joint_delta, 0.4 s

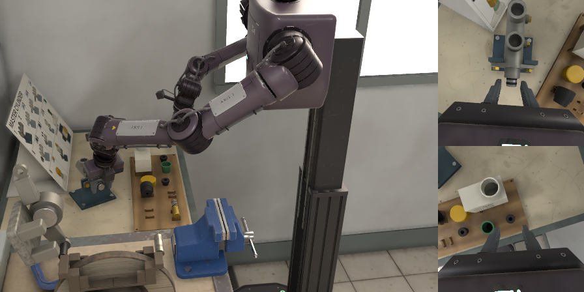R joints -32 52 -1 118 -43 -49 -90, 347 -326 904, 32 -6 -94, -19 -98 -1, 45. L joints 54 2 -68 44 -54 -24 45, 576 -64 889, 16 -32 -93, -89 -45 0, 39. Torso joints 893. Base. Camera 422 1439 1880, -12 -86 -49, -99 13 2

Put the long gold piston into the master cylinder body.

R500500500501500499501500 L490557506595461485519500 B500500500
